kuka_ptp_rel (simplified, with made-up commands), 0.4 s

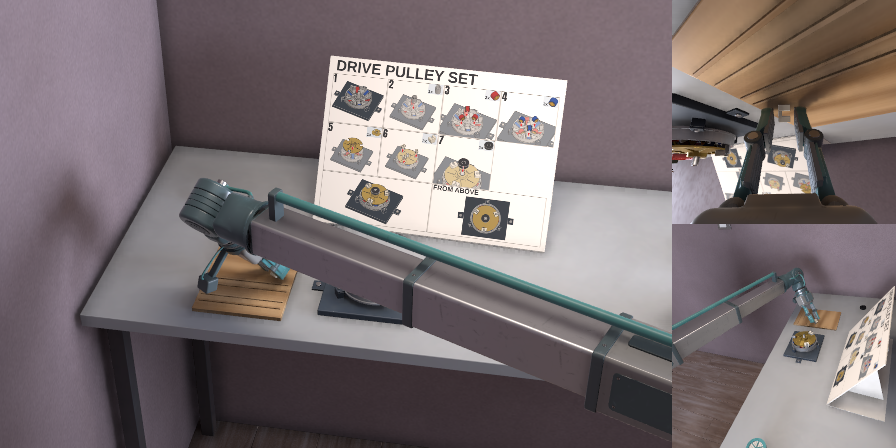R joints 22 89 250 246 -35 -94 -83, 871 -472 33, -29 -50 -82, 87 -50 0, 23. Torso joints 525. Base. Camera 457 972 1185, 17 -80 -58, -98 -20 0

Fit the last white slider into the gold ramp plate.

PTP_REL {A1 0.06, A2 -0.18, A3 0.2, A4 0.2, A5 -0.01, A6 -0.11, A7 0.49}
GRIP(1.0)
